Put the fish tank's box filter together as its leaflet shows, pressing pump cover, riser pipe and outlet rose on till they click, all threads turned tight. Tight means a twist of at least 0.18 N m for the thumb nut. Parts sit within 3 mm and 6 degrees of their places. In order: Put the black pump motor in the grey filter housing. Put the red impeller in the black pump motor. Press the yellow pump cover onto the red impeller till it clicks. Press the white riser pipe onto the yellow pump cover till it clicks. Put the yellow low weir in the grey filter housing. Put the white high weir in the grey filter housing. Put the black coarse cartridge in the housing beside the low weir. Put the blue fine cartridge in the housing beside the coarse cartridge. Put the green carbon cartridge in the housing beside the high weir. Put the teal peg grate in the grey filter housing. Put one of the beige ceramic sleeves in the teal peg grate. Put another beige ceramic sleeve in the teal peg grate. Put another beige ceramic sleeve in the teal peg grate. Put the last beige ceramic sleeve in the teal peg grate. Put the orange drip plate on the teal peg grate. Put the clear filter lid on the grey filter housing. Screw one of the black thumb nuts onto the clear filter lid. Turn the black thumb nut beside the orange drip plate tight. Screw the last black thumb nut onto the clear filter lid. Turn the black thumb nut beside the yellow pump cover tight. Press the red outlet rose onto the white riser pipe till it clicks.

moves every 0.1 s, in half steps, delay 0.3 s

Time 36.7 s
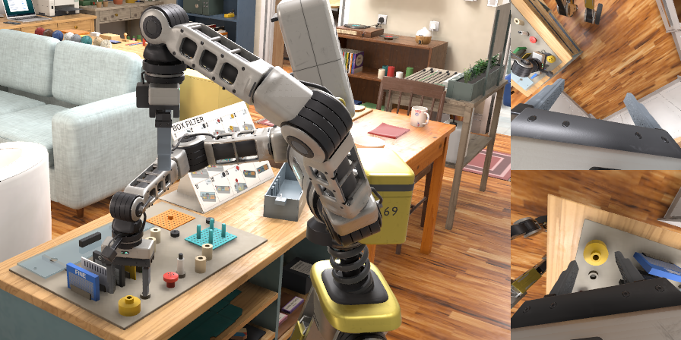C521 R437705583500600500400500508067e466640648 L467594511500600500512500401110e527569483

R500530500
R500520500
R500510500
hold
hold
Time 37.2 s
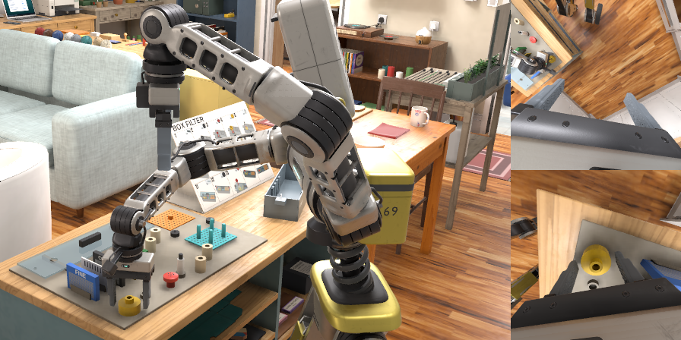C521 R437714583501600500400501508067e467645646 L467594511500600500512500401110e527569483

R500500500500500502460
R500500500500500502460
R500500500500500500460
R500500500500500498490
R500498500500500500490
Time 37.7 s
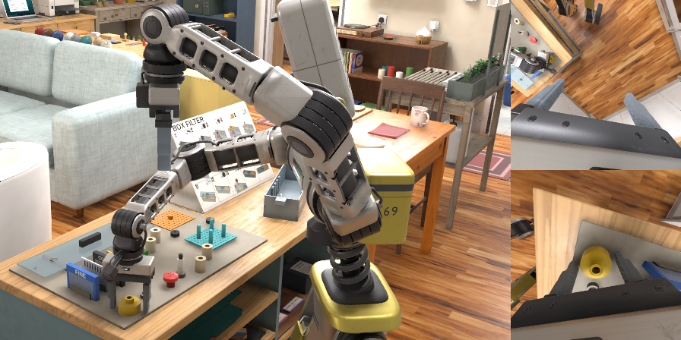C521 R437716583500600500400500508053e467645646 L467594511500600500512500401110e527569483

R500500500500500500490
R500500500
hold
hold
hold
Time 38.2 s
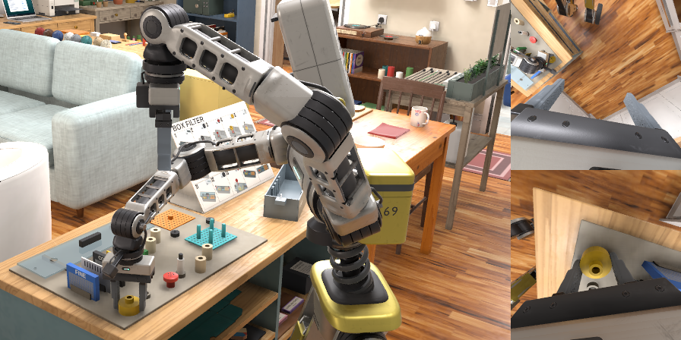C521 R437716583500600500400500508050e467645646 L467594511500600500512500401110e527569483

hold
R500480500
R502456502
R505434514
R513426533
R528438558
R538460581
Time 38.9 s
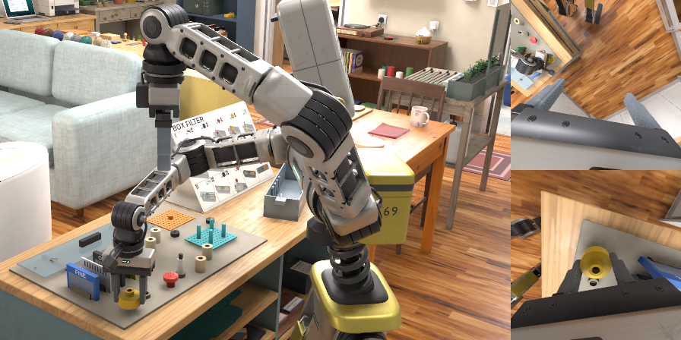C521 R438709583500600500400500508050e466643647 L467594511500600500512500401110e527569483

R543480594
R545492596
R545496598
R545496598
R545496598
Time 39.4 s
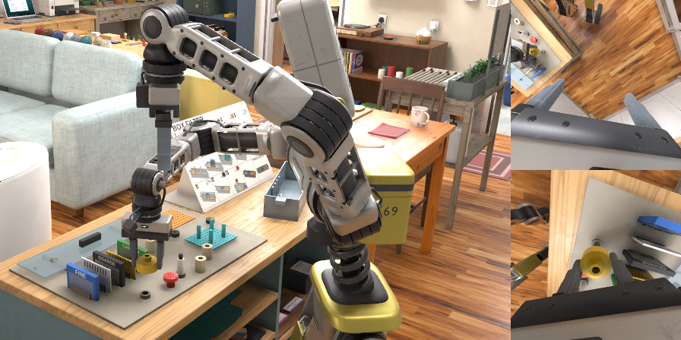C521 R445697600500600500400500508050e471636667 L467594511500600500512500401110e527569483

R545498598500498500500
R545498598
R545496598
R545496598
R547496596
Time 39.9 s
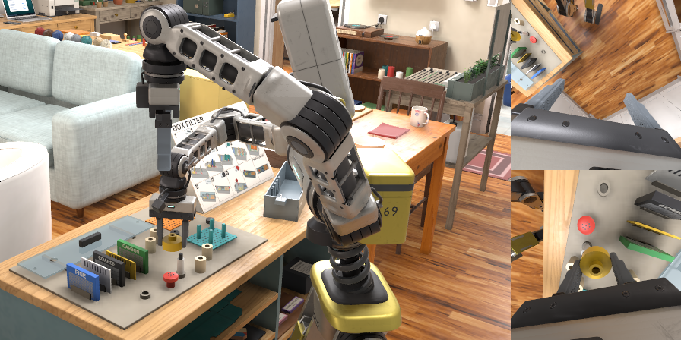C521 R458696629499600500400499507050e488633691 L467594511500600500512500401110e527569483

R549496596
R549496594
R551496592
R555494591
R559494589e610478503
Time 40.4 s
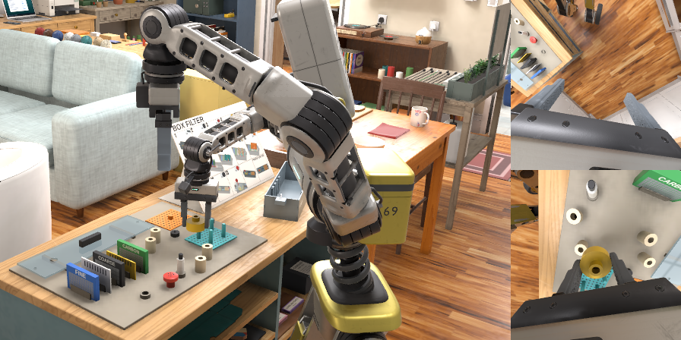C521 R469695653499600500400499507050e515628708 L467594511500600500512500401110e527569483

R559496587
R562496585
R566496585
R566494583502498498500
R570494582e585482466
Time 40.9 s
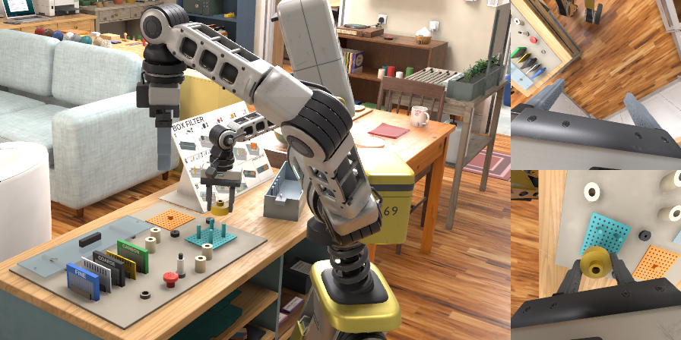C521 R486693680499600500400499507050e547621711 L467594511500600500512500401110e527569483

R570496580e577486464
R570496578e567486463
R572496578e559488462
R572496578e553494464
R572494580
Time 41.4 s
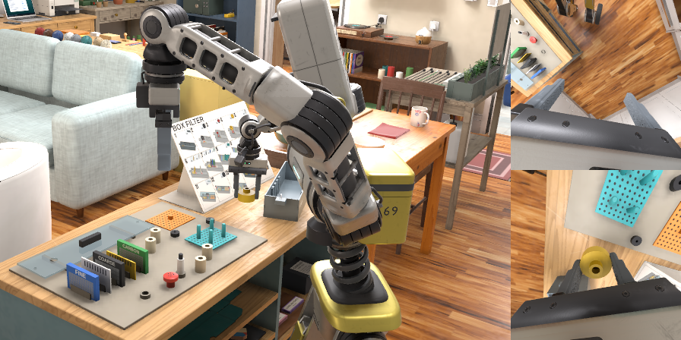C521 R505692702500600500400500506050e571614702 L467594511500600500512500401110e527569483

R570498578
R568512576
R563530571e515518491
R546552550
R526566528
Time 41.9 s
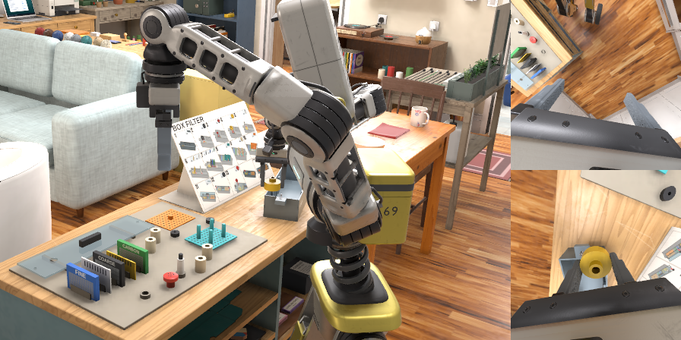C521 R525691724500600500400500506050e584612693 L467594511500600500512500401110e527569483

R509554511
R502534502
R500518500
R500508500
hold
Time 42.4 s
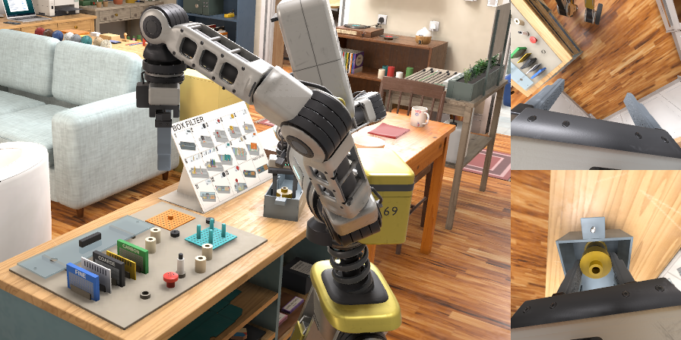C521 R533705733500600500400500506050e585618694 L467594511500600500512500401110e527569483

hold
R500500500
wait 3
R500502500
R500506500
R500508500498500502500
R500510500
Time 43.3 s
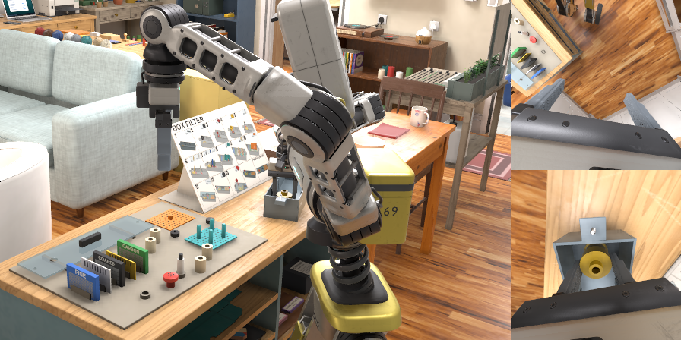C521 R533706733500600500400500506050e584619695 L467594511500600500512500401110e527569483

R500510500500500500500e492492505
R500510500e489488507
R500510500e489490507
R500512500e496500504
R500516500e496506504
